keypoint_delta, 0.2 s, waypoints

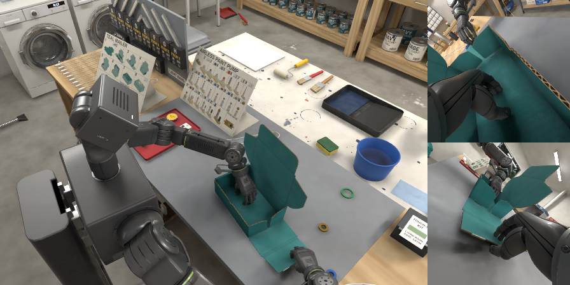R 269 1064 530, -6 93 37, -15 -38 91, 18, tips 12 24 104, 18 55 105, 3 55 105, -11 55 103, -23 57 92. L 105 1071 799, -7 99 11, -56 -13 82, 35, tips 13 -15 104, 18 -62 105, 4 -63 105, -10 -64 102, -23 -66 92. Base. Camera 1089, 0 69 72, 100 0 0

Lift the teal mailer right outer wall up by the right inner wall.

R494506512499498504501502496t500500500i500500501m500500500r500500500l500500500 L500513501495499505500501498t500500500i500498501m500499500r500501500l500501500 B500500500
